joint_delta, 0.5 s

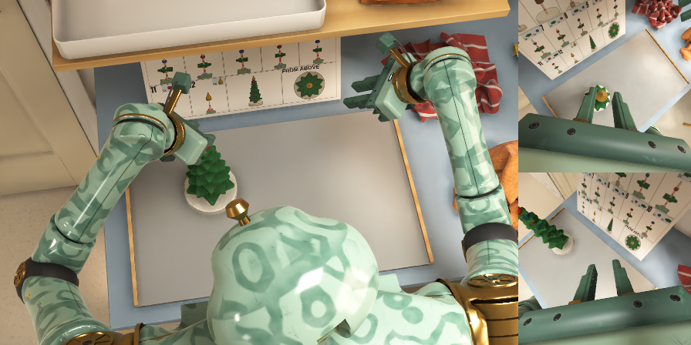R joints 32 23 -7 105 93 -115 8, 523 -200 256, 37 53 -76, 82 -57 0, 27. L joints 42 24 -34 119 88 -119 47, 471 87 284, 36 -40 -84, -74 -67 0, 27. Torso joints 387. Base. Camera -66 71 1333, 39 -6 -92, -15 -99 0

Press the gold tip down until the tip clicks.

R500499500499499501499500 L394477557508377617357500 B500500500
